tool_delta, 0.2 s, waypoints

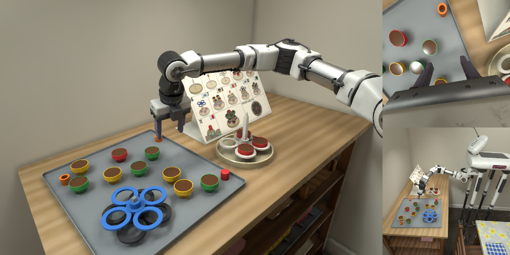R -81 368 697, -12 97 22, 86 -1 51, 66. Base. Camera 482, -2 46 89, 100 4 0

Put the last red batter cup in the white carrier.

R531451517504501487500 B500500500
